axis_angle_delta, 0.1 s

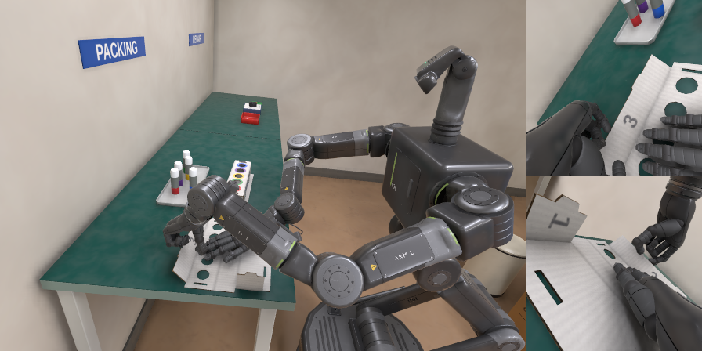R 553 103 758, 28 11 -95, 88 38 30, 29, tips 56 104 74, 27 142 98, 4 154 101, -17 144 98, -39 119 90. L 672 148 833, -12 7 -99, -85 50 13, 26, tips 16 -18 106, 16 -75 107, 6 -44 74, -10 -40 66, -22 -40 60. Base. Camera 514 705 1366, -2 -89 -46, -99 -3 10

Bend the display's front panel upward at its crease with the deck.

right position: -0.5 -0.2 -1.0; rotation: -0.30 0.95 -0.01 4.5; gripper: 1.4; thumb: 0.0 0.0 0.0; index: 0.0 0.0 -0.1; middle: 0.1 -1.7 1.6; ring: 0.0 -0.8 0.8; little: -0.1 0.4 -0.5
left position: -2.2 0.2 0.3; rotation: 0.10 0.79 -0.61 0.6; gripper: 1.0; index: 0.2 1.0 -0.2; middle: 0.0 0.0 -0.1; ring: 0.0 0.0 -0.1; little: 0.1 0.0 -0.1
base: 0.0 0.0 0.0
